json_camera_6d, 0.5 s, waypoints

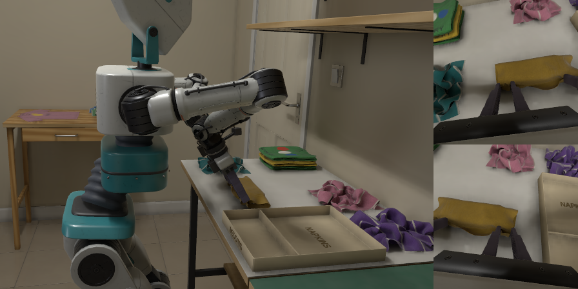R 84 165 1400, 47 83 31, 22 23 -95, 28. L 45 120 1576, 47 83 31, 22 24 -95, 28. Base. Camera 513, 5 -97 -23
{"right": {"position": [0.084, 0.165, 1.400], "rotation": [0.857, -0.510, 0.071, 0.217, 0.233, -0.948], "gripper": 0.028}, "left": {"position": [0.045, 0.120, 1.576], "rotation": [0.857, -0.510, 0.070, 0.218, 0.237, -0.947], "gripper": 0.028}, "base": [0.000, 0.000, 0.000]}

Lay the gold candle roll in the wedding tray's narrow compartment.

{"right": {"position": [0.076, 0.152, 1.393], "rotation": [0.926, -0.355, 0.127, 0.219, 0.231, -0.948], "gripper": 0.034}, "left": {"position": [0.034, 0.107, 1.580], "rotation": [0.930, -0.345, 0.126, 0.218, 0.242, -0.946], "gripper": 0.036}, "base": [0.000, 0.000, 0.000]}
